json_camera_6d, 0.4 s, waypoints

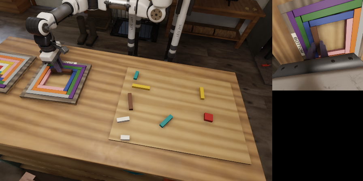R -379 -112 803, 1 61 79, -11 79 -61, 16. Base. Camera 641, 6 -61 -79
{"arm": {"position": [-0.379, -0.112, 0.803], "rotation": [0.994, 0.084, -0.074, -0.112, 0.786, -0.608], "gripper": 0.016}, "base": [0.000, 0.000, 0.000]}

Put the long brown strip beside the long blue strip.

{"arm": {"position": [-0.382, -0.108, 0.811], "rotation": [0.993, 0.108, -0.044, -0.112, 0.788, -0.605], "gripper": 0.012}, "base": [0.000, 0.000, 0.000]}
